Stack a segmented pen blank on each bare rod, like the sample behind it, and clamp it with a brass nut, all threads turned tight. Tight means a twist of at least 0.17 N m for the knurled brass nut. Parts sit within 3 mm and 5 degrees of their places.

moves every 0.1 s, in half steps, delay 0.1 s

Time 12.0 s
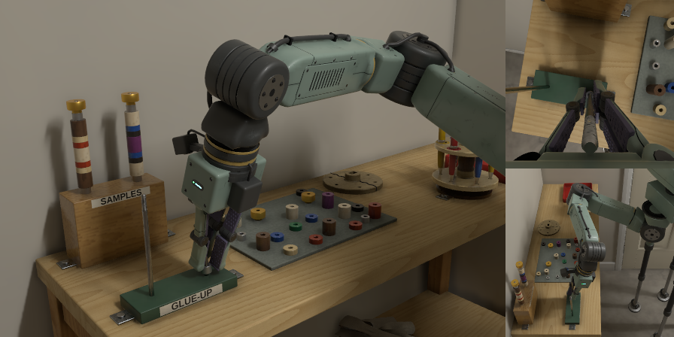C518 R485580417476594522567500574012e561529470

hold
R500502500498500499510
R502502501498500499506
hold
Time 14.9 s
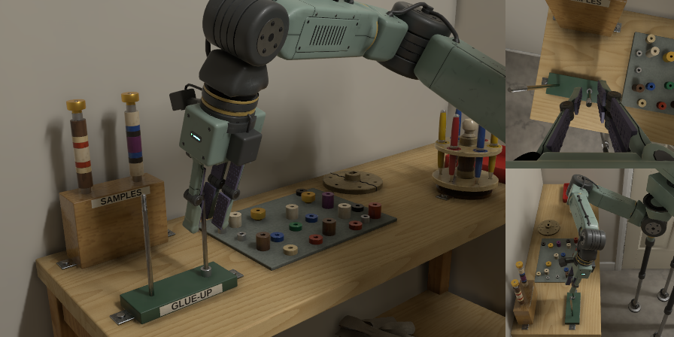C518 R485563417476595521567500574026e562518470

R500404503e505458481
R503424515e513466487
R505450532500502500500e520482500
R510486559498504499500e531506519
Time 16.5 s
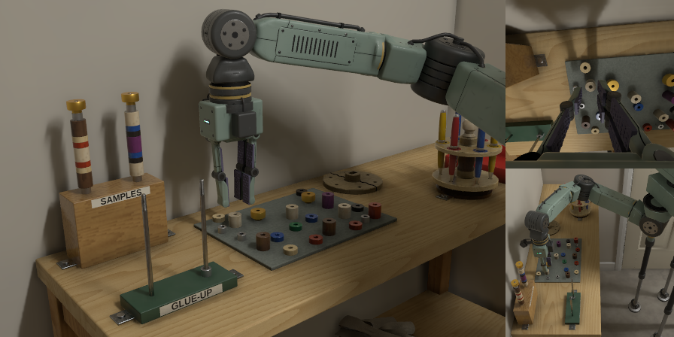C518 R493575463500600500584500555026e580531481

hold
hold
hold
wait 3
R499508502
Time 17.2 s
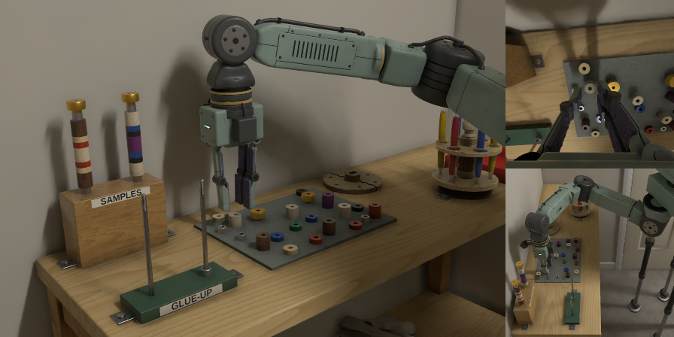C518 R493576463500600500584500554026e580532482

R500516503
R500520503
R500518500
hold
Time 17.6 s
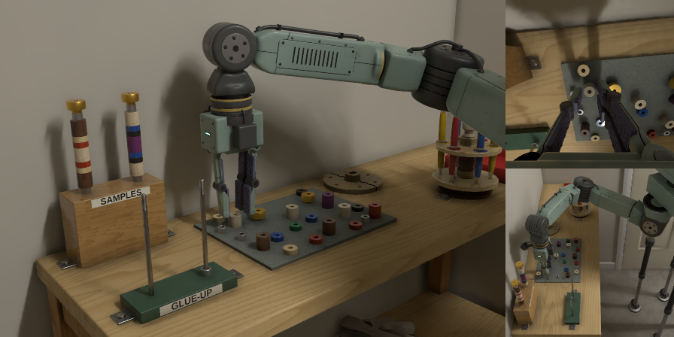C518 R493580463500600500584500554026e580534482

R500504500
hold
R500500500500500500474
R500500500
hold
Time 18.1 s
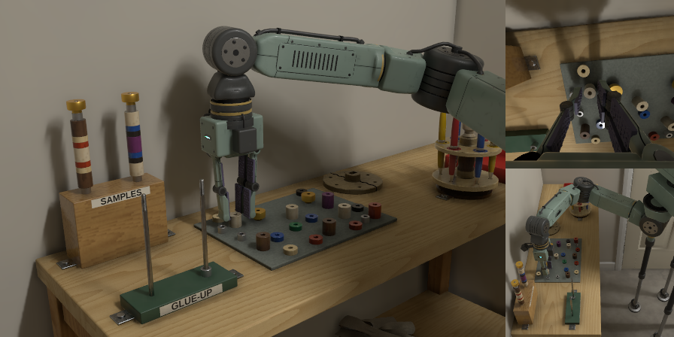C518 R493581463500600500584500554023e580535482

hold
hold
hold
hold
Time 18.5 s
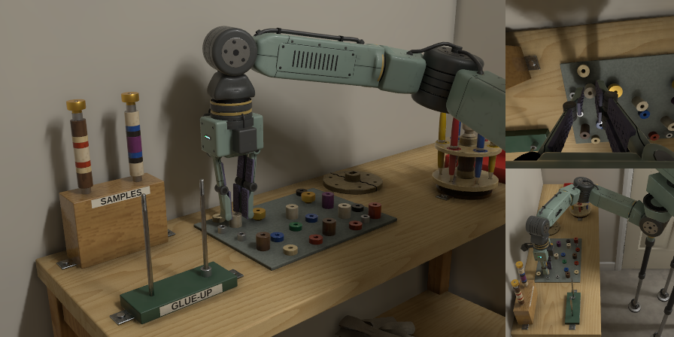C518 R493581463500600500584500554018e580535482

hold
hold
hold
R500488500
R500472500
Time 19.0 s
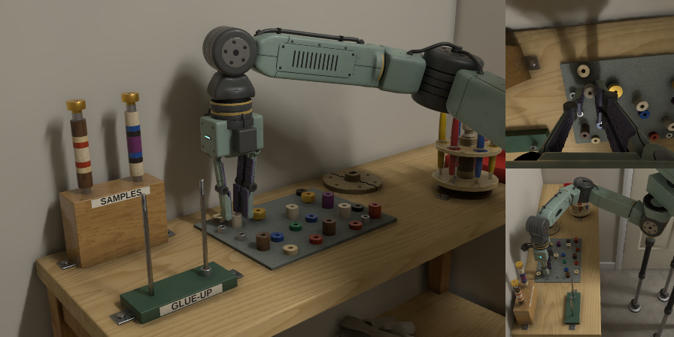C518 R493581463500600500584500554018e580535482

R500444497e498468493
R498424493e494454488
R495416473500504500500e482452484
R491422450500506500500e475456480
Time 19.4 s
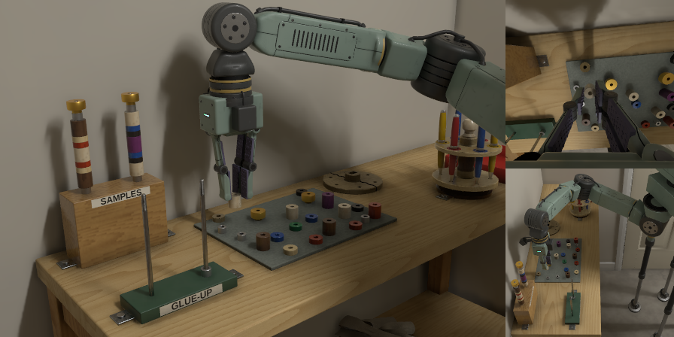C518 R493568462500600500584500554018e579526480

R485430432500508500500e467456477
R484440421500510500500e461460475
R484446416500510500500e461462472
R483448415500510500500e459460468
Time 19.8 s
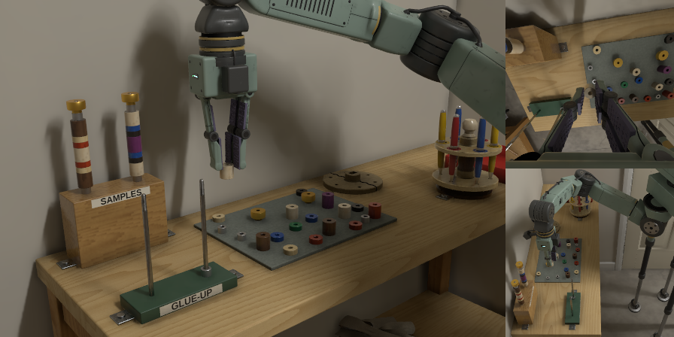C518 R491554449500600500587500549018e573519476

R483450412500510500500e456462465
R483456412498510499500e457464464
R483468415498508499500e460470463
R485480422500506500500e464480469
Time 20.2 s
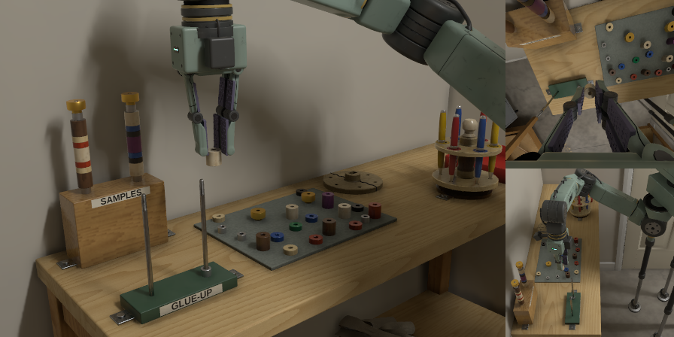C518 R487543428500600500591500541018e562509466

R489498443499504502500e475492480
R494510469
R496516489
R500514497
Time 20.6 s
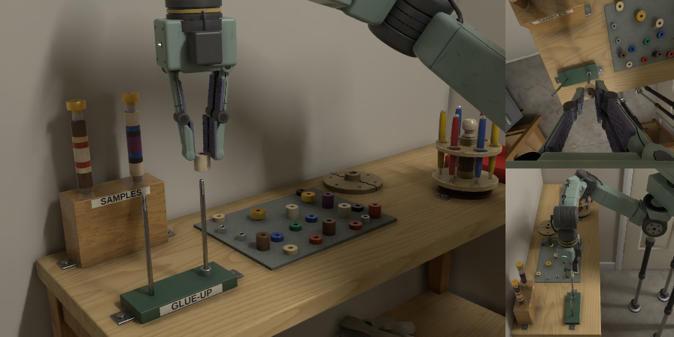C518 R485542418500600500592500539018e559508463

R500508500
hold
hold
hold
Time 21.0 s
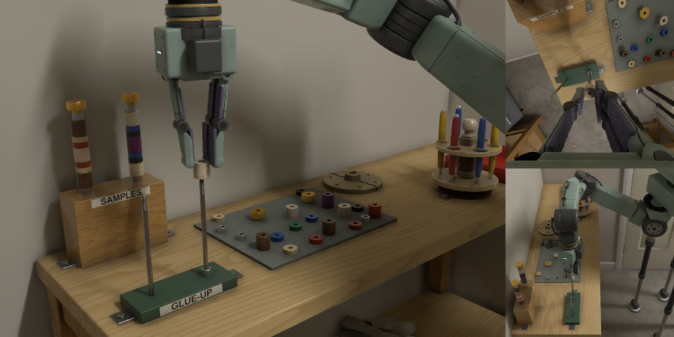C518 R485544417500600500592500539018e558509464

R500506500
R500516500
R500532500
R500548500e501518511
R500568500e503524515
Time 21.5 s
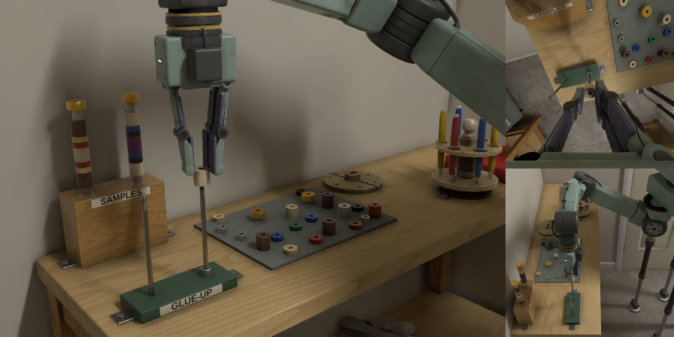C518 R485549417500600500592500539018e558512465

R500584500e501534518
R500590500e500542520
R500588500e499540517
R500566500e497530510
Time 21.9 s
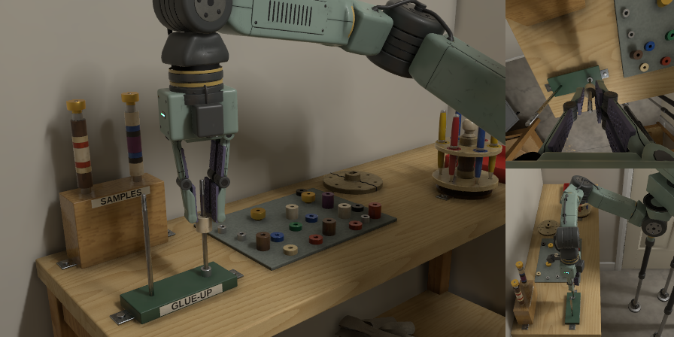C518 R485567417500600500592500539018e558520469

R500542500e499518507
R500520500
hold
hold
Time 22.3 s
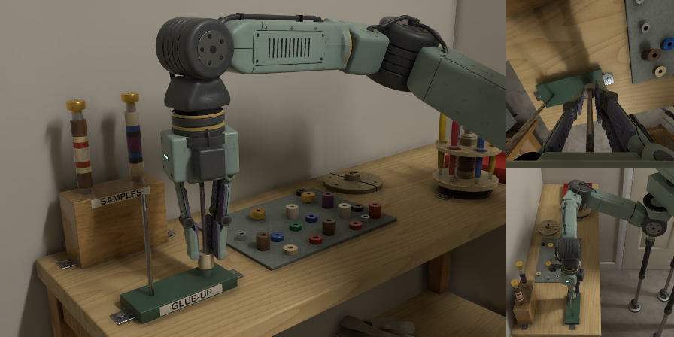C518 R485575417500600500592500539018e558523470

hold
R500500500500500500510
R500500500500500500507
hold
hold
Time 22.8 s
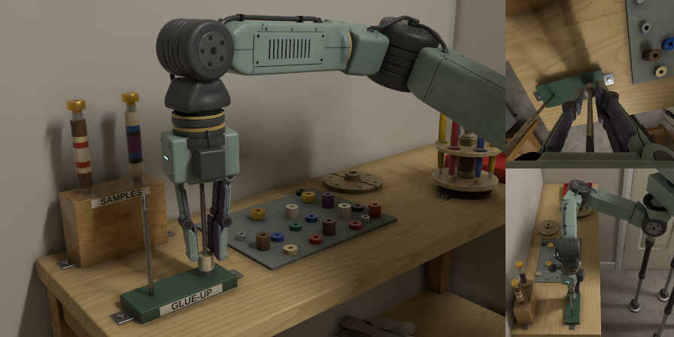C518 R485575417500600500592500539023e558523470

hold
hold
R500484500
R500464500
R500434500500502500500
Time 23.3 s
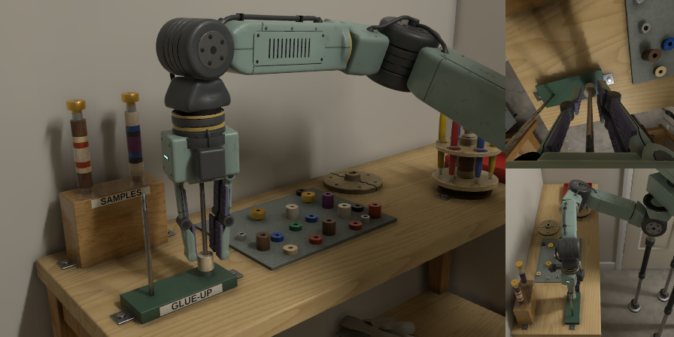C518 R485573417500600500592500539025e558521470

R500410500e502456481
R500394500500504500500e501446476
R503394502500504500500e503450477
R514420514500504500500e514464488
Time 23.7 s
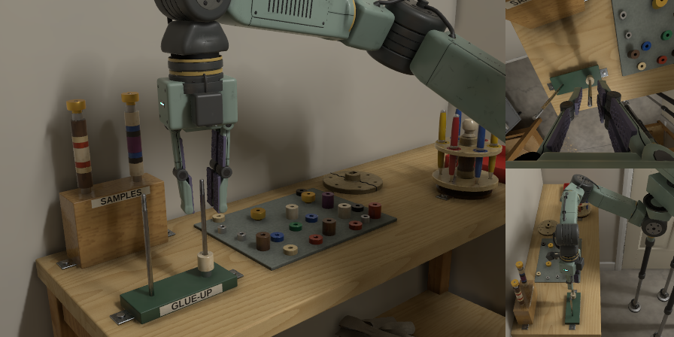C518 R485553417500600500593501537025e559512466

R530448529501506498500
R552484551501506498500
R569512567500506500500e579516545
R577530576e594524549
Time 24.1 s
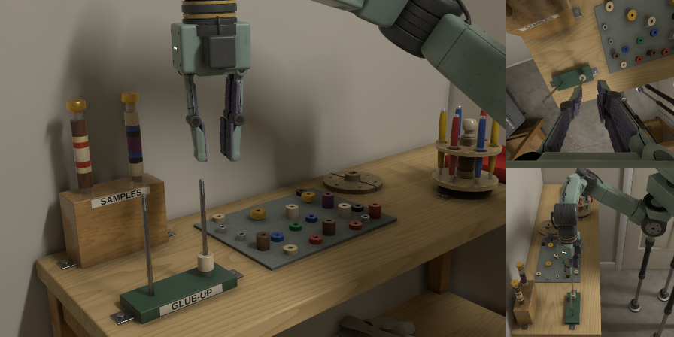C518 R491544423500600500594500534025e565510468

R580536576500504500500e596528543
R579540575501506498500e596536537
R577540573500506497500e593538530
R577538573500506497500e593540525
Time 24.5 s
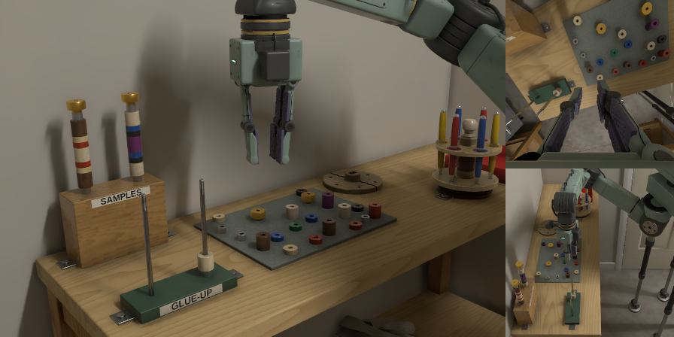C518 R508551440499600500595501530025e586516478

R577538573e604518511
R579540575500504500500e608508499
R577538573500506500500e601518495
R575538572501506498500e592528493
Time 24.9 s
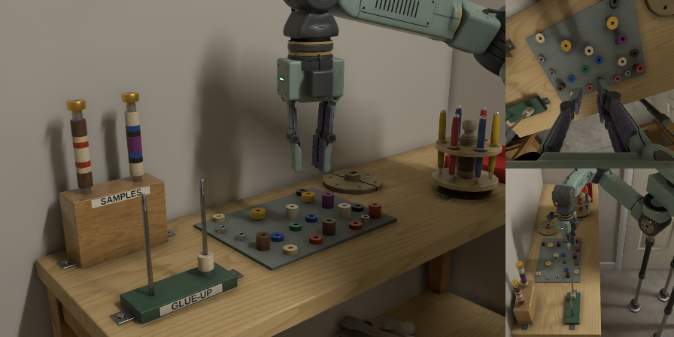C518 R524559456499600500596501527025e608521481

R574540571501504498500e592508481
R571546569501504498500e587506477
R561550558500504500500e565520482
R540548539
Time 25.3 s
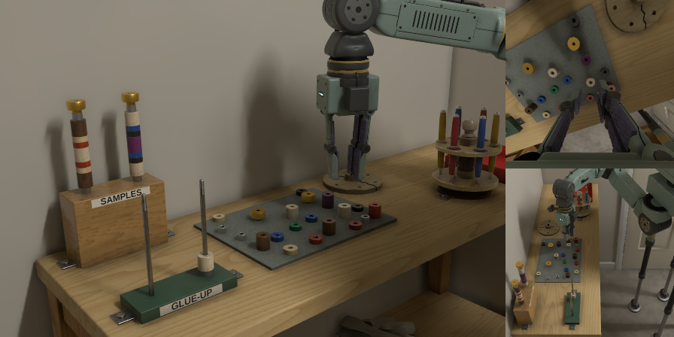C518 R541570473500600500597500523025e632527478

R518536516
R505520504501500498500
hold
hold
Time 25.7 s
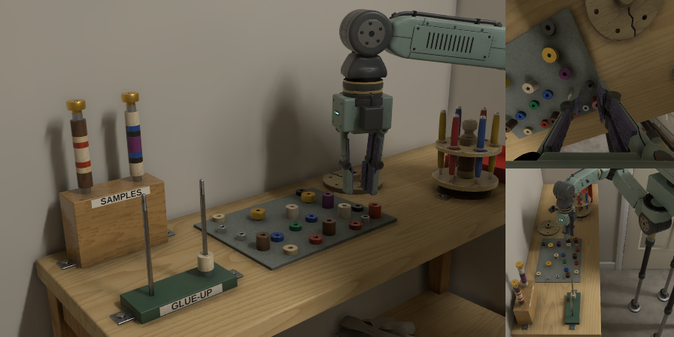C518 R545576477500600500597500523025e635530477

hold
hold
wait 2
R500508500
R500516503
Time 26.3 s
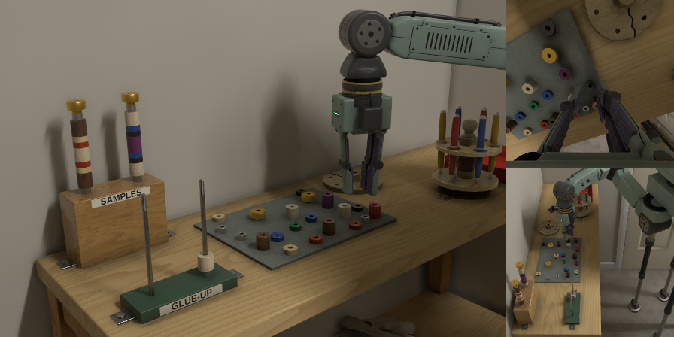C518 R545577477500600500597500523025e634530478

R500524503
R500530500
R500528500
R501520498
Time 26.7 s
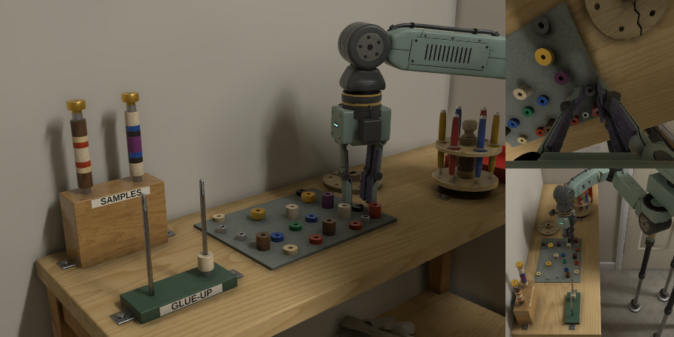C518 R545583477500600500597500522025e635534478

R500510500
hold
hold
R500500500500500500475
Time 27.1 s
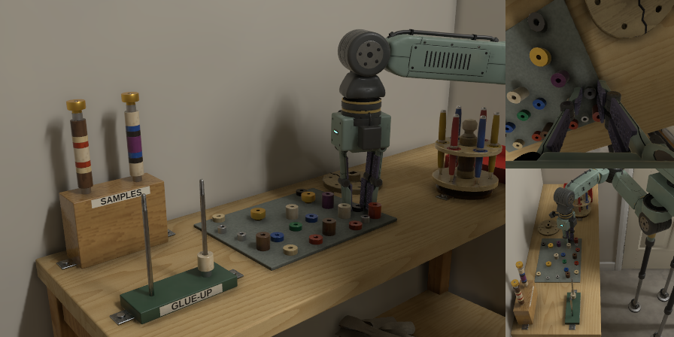C518 R545584477500600500597500522025e635534478

hold
hold
hold
hold
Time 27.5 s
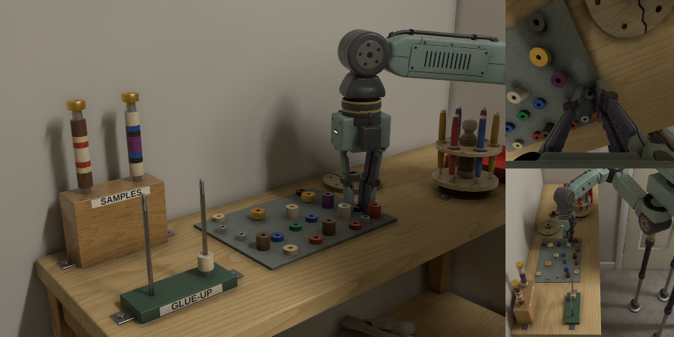C518 R545584477500600500597500522019e635534478

hold
hold
hold
R500486500e500486497
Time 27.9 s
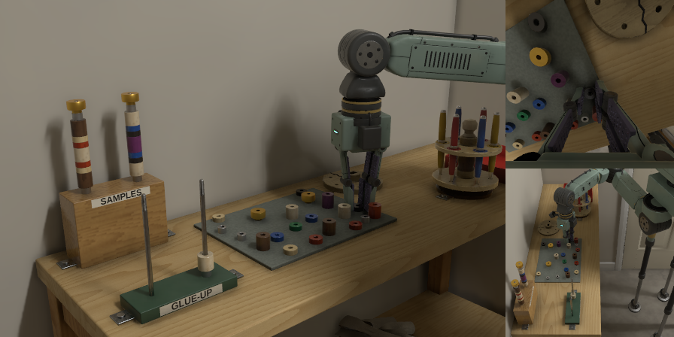C518 R545584477500600500597500522018e635534478

R500470500e498478496
R498444499e497470495
R495428493e488464496
R476424476500502500500e469458501
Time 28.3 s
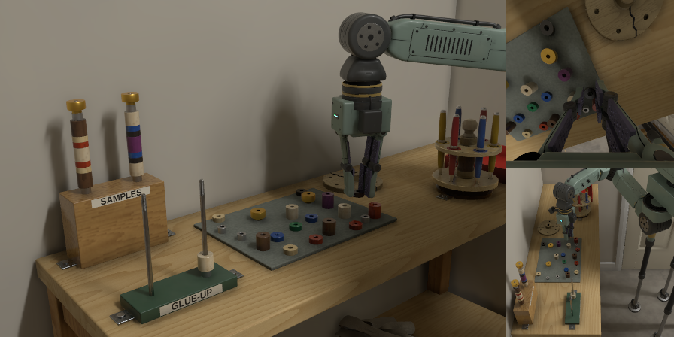C518 R545575477500600500597500522018e634530478

R455432457e448454505
R437450440500502500500e433456508
R431464436498504499500e425458507
R428470433e421460504
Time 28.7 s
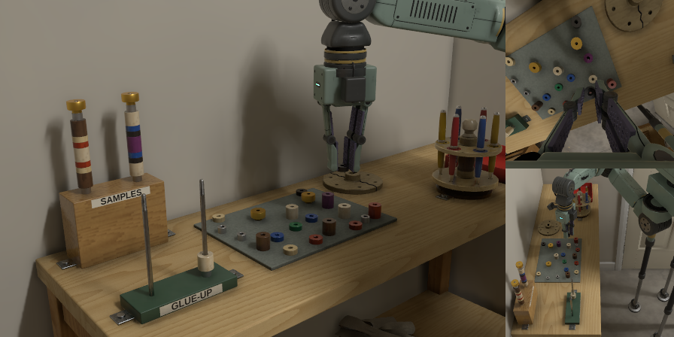C518 R535562467500600500598500521018e625521478

R426472432499504502500e419462500
R429472431e423466495
R431470433499502502500e412484499
R428470430500502500500e403498500
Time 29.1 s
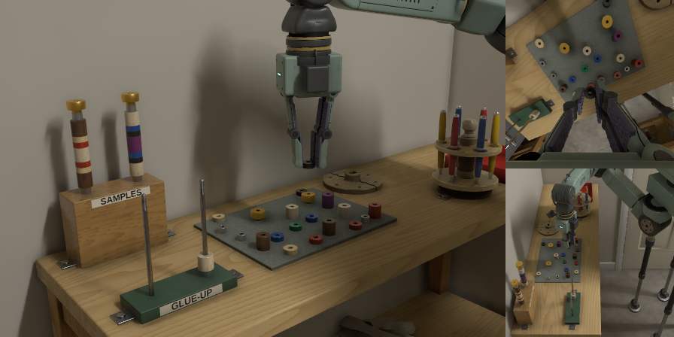C518 R518555450500600500598500518018e602512477

R426472432500504500500e403490490
R428472433e411482481
R429470431500504503500e405496481
R429472431e406500477
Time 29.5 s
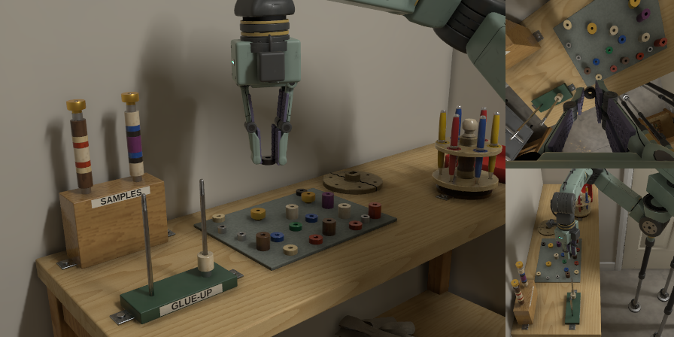C518 R503549435500600500599500516018e581510474

R428476433499502502500e410488465
R431482436500502500500e418482458
R439490439e430486460
R455502457500502503500
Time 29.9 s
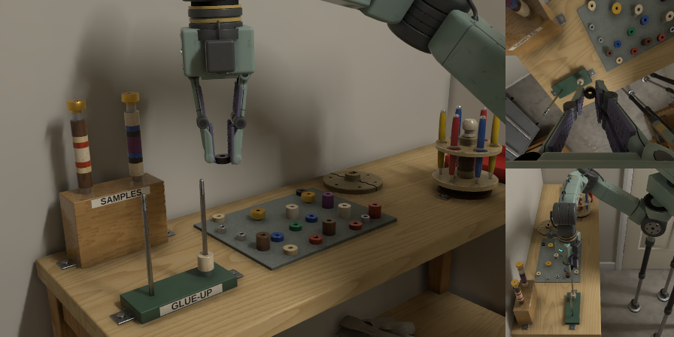C518 R490545422501600500599499514018e567508467

R476514479
R491516493
R498514499
hold
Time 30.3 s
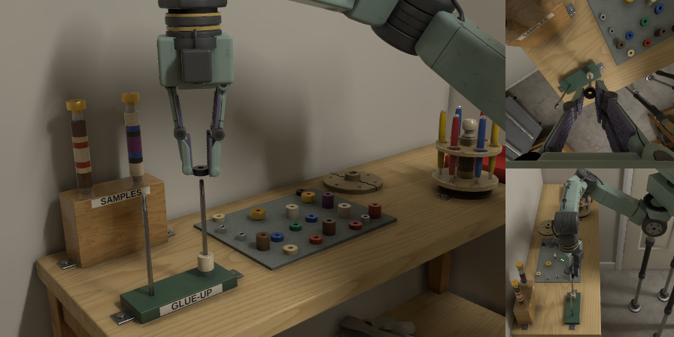C518 R485547417500600500599500514018e560508464

hold
hold
R500506500
R500514500
R500526500
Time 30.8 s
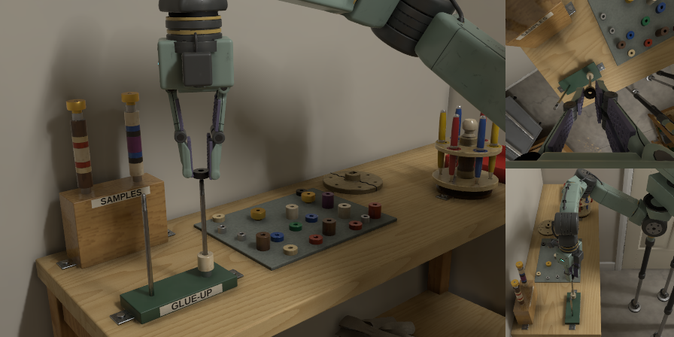C518 R485548417500600500599500514018e560509464

R500536500e502510507
R500556500e501518511
R500572500e499528514
R500580500e498534516
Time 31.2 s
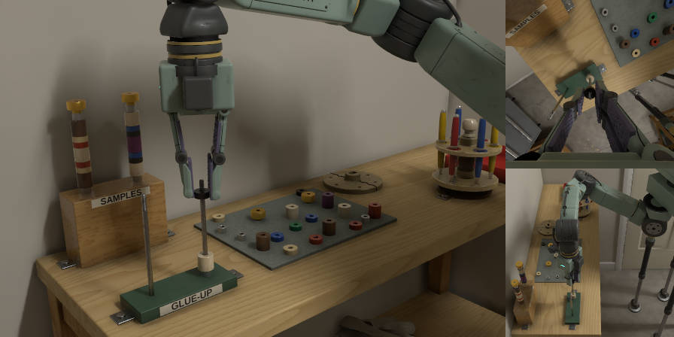C518 R485556417500600500599500514018e560511466

R500576500e499532514
R500558500
R500536500
R502516501
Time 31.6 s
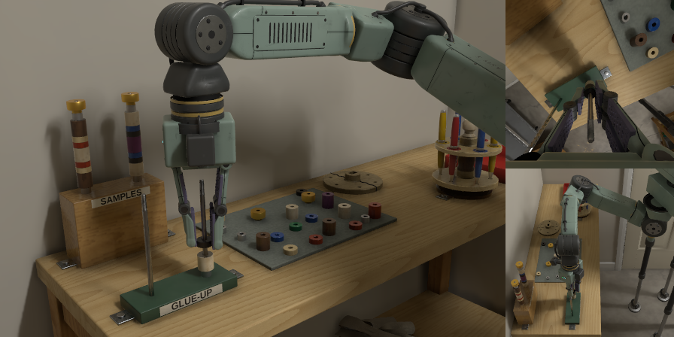C518 R485572417500600500599500514018e559518469

hold
hold
R500500500500500500510
R500500500500500500507
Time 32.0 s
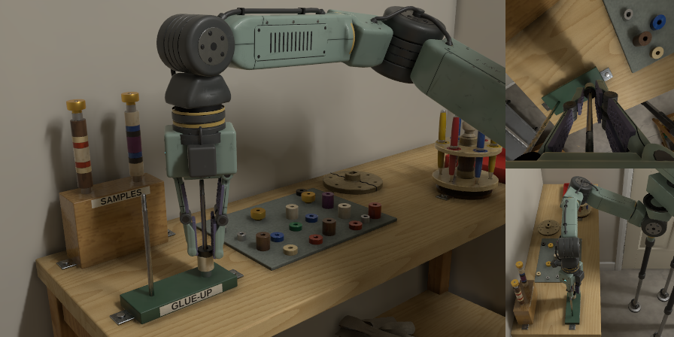C518 R485574418500600500599500514018e559519469

hold
hold
hold
hold
R500486500
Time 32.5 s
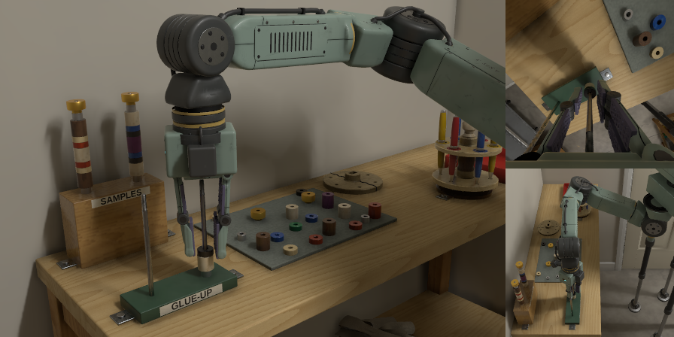C518 R485574418500600500599500514025e559519469

R500466500
R500436500e501470488
R500414500e502458481
R500398500e501452476
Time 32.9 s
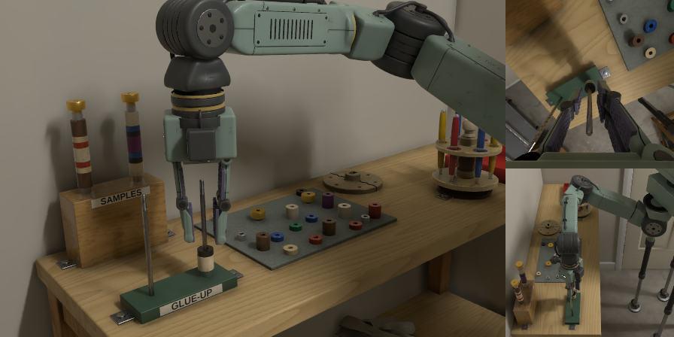C518 R485567418500600500599500514025e560516468

R503398502e503458477
R513418516e513468490
R526452531e528484507
R540496552e547504527
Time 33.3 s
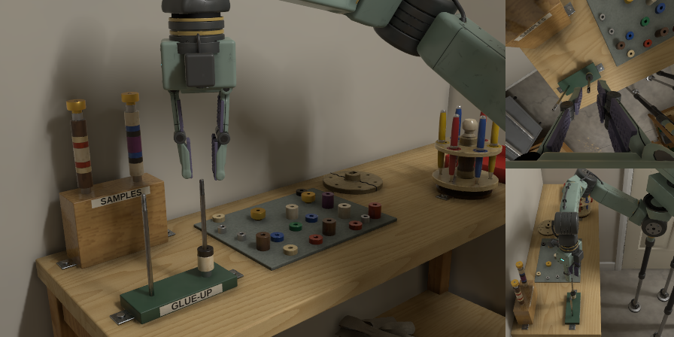C518 R487545420499600500599501514025e563507465

R552532566e565524541
R555558569e571536546
R554568568e571542543
R552574566e569544539
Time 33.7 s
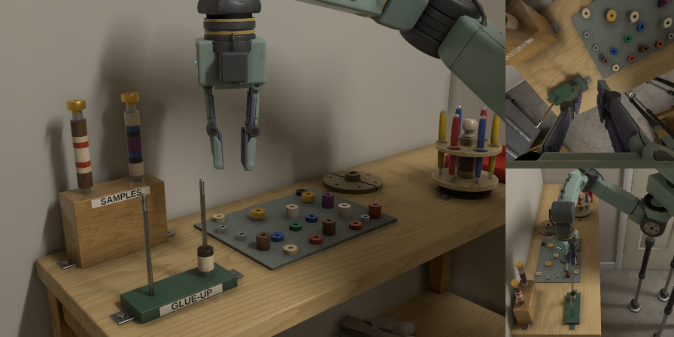C518 R497553433499600500599501514025e578514475

R552576564e570546535
R545578556e562546528
R537572544e548542520
R523558529e530534514
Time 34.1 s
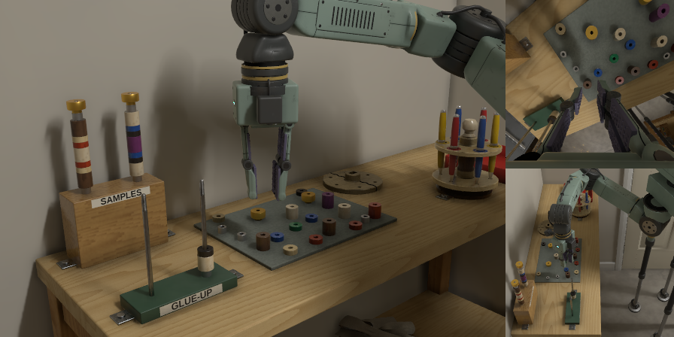C518 R507569446499600500599501514025e591524481

R512540514e512522507
R503520502e503506502
hold
R500500500
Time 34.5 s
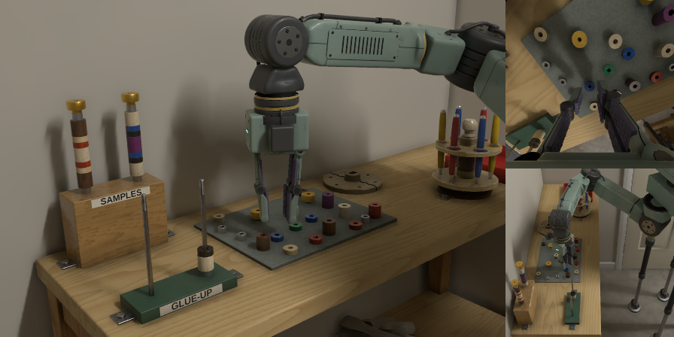C518 R510576449500600500599500514025e593526483

hold
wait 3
R500506500
R498514499
R498524499
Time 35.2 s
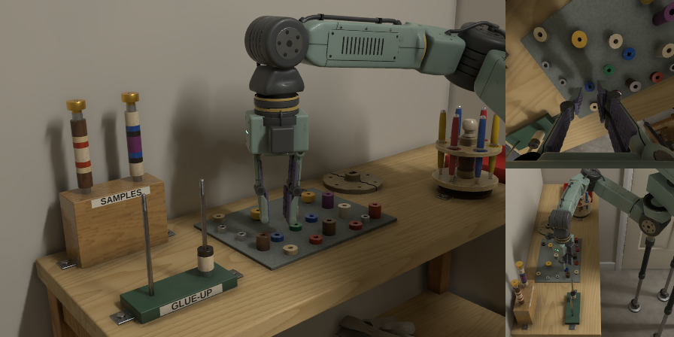C518 R510577449500600500599500514025e593527483

R500530500
R500528500
R500520500
R500510500
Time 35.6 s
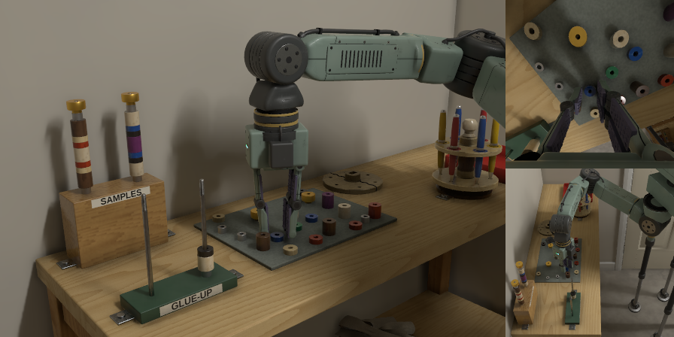C518 R509582449500600500599500514025e593530483

hold
hold
R500500500500500500475
hold
hold
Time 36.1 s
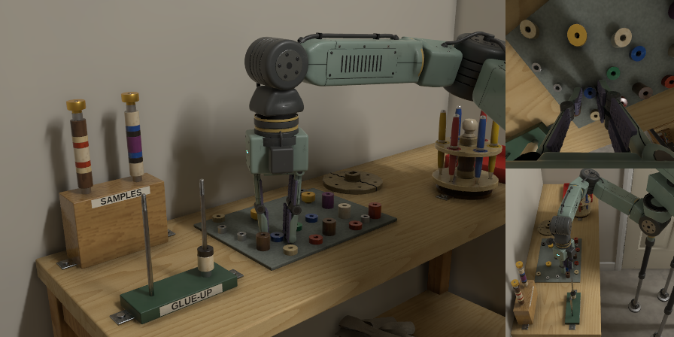C518 R509584449500600500599500514023e593530484

hold
hold
hold
hold
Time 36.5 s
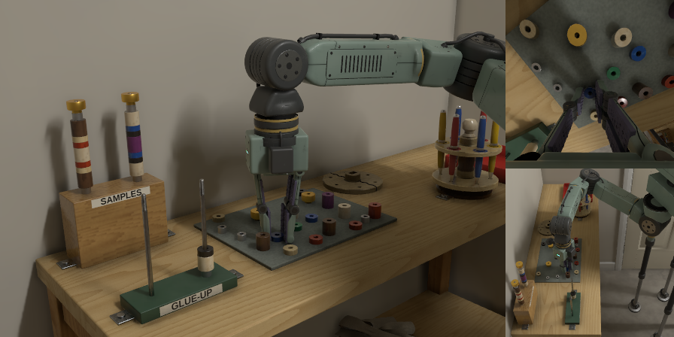C518 R509584449500600500599500514018e593530484

hold
hold
hold
R500486500
R500466500e499478494
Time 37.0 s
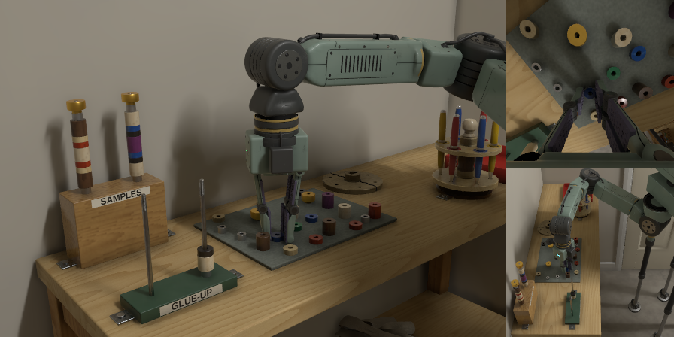C518 R509584449500600500599500514018e593530484

R498438499e496464489
R493416492e488456486
R480408474e468454482
R466412456e447450476
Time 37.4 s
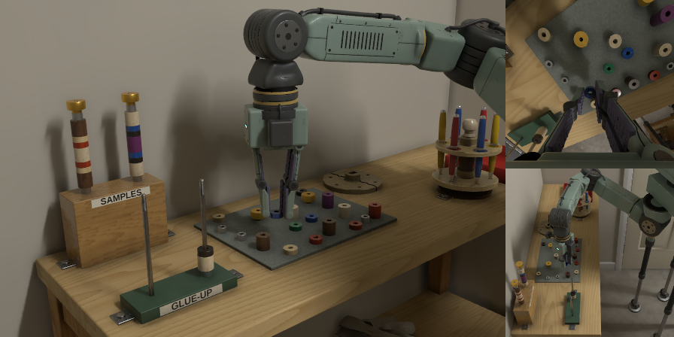C518 R508569448499600500599501514018e590521481

R455422441e434452471
R448428436e429454464
R446434432e427458460
R443442430500500500500e425462456
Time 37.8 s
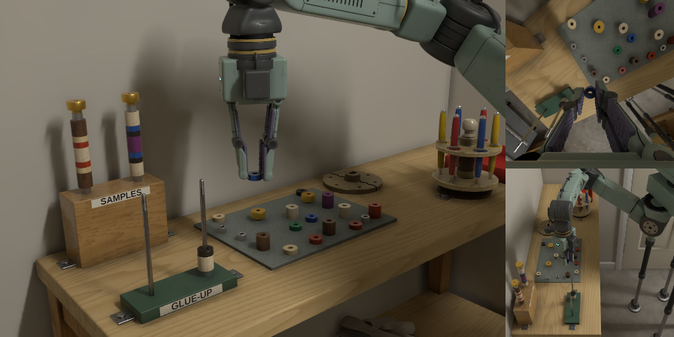C518 R500554437500600500599500514018e579513475

R440460427e423470455
R443478430e431480458
R458496447
R477512471e469516491
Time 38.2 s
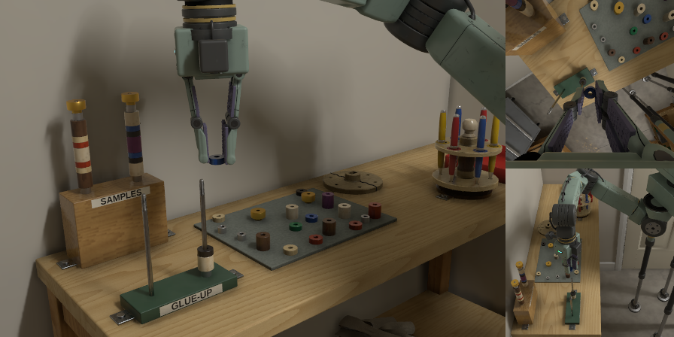C518 R488544421501600500599499514018e563507465

R490516490e481528505
R497514498e488526509
Re495514506
hold
